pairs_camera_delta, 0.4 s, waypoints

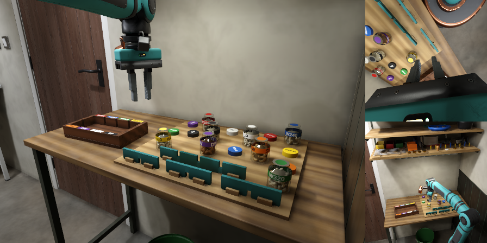R -111 -70 633, 1 95 31, -84 18 -51, 28. Camera 331, -2 -95 -31

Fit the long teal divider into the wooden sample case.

position x=+149 y=+56 z=-39 rotation rx=-0.4 ry=-24.5 rz=-9.0
